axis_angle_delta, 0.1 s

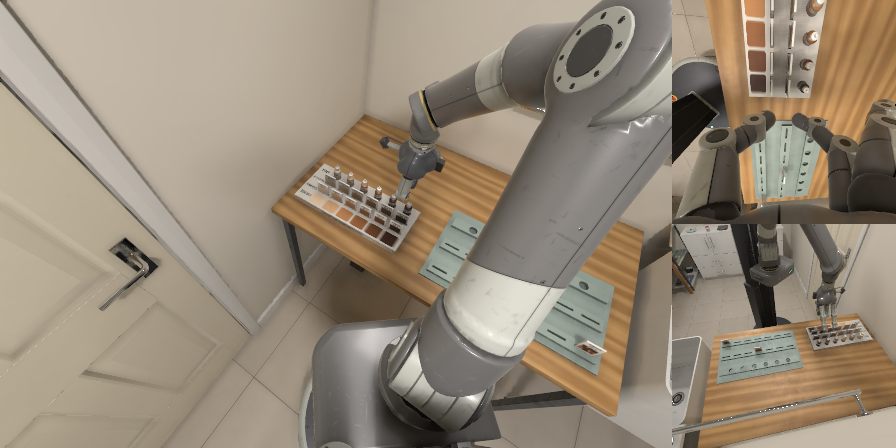R 542 -104 233, 7 -6 -100, 77 -63 9, 22, tips 0 -24 176, 30 117 164, 0 21 178, -30 125 157. Base. Camera 9 151 894, 55 -5 -84, -9 -100 0

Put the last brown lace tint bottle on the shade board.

position: -0.5 0.6 0.3; rotation: 0.45 0.89 -0.04 0.5; gripper: 2.2; thumb: 0.0 0.0 0.0; index: 0.0 0.5 -0.4; middle: 0.0 -0.1 0.0; ring: 0.0 0.0 0.0
base: 0.0 0.0 0.0
